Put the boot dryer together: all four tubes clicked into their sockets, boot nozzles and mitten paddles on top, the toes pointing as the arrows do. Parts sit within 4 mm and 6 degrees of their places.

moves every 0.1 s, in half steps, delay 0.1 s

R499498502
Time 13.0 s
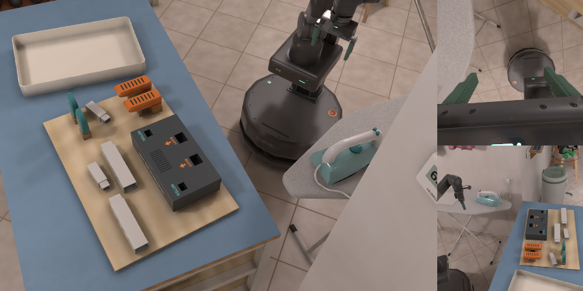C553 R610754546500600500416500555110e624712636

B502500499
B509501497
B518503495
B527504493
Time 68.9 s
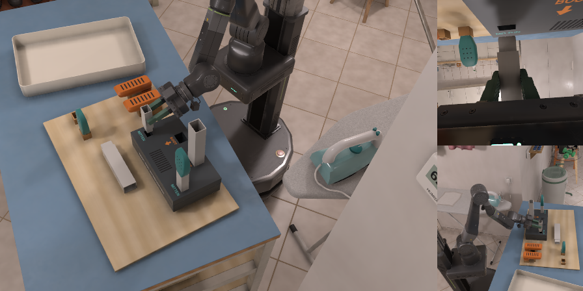C553 R461781485420534450553500415031e520683559

hold
hold
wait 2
R499498504
R497498503
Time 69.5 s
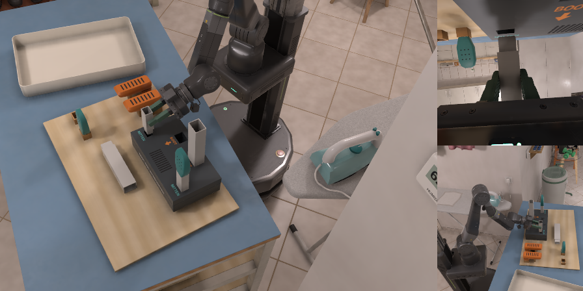C553 R460781485420534450553500415031e520683559

hold
hold
hold
R502504501502502501500
R503510499
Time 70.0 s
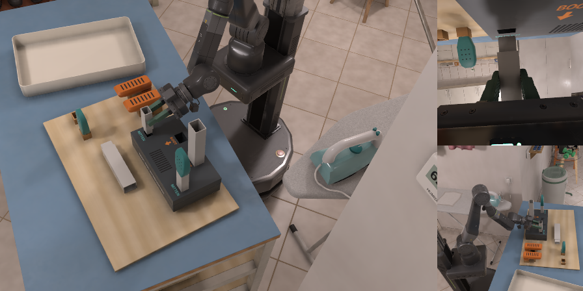C553 R460782485420534451552500415031e520683559

R503512499
R501512503
R501514503
R499516502
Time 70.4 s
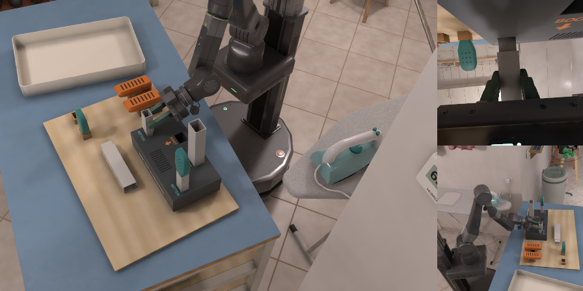C553 R460784485420534451552500414031e519685556

R499520502
R501522503
R501520503
R502516501
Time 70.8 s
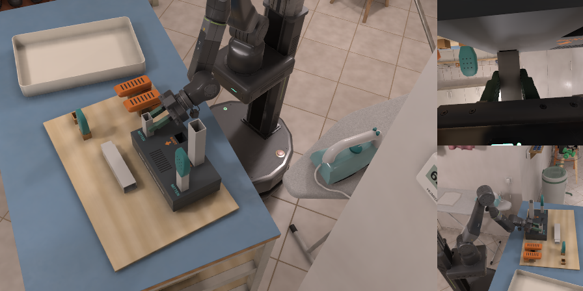C553 R460788485419533451552500415031e516687553

R501520503
R500526500
hold
hold
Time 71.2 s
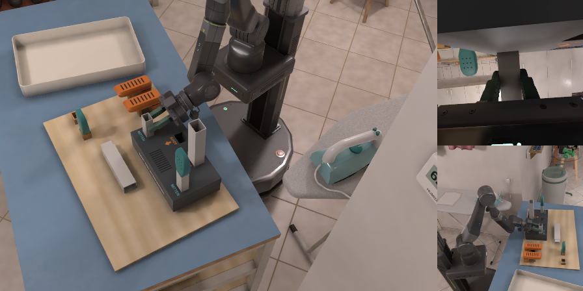C553 R460789485419532451552500414031e516688552

R502514501
R502504501
R501500503
R501498503
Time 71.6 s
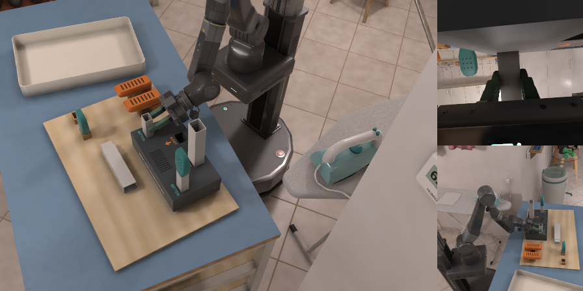C553 R460789485419533451552500414031e516687553

hold
hold
hold
R502498501501500498515
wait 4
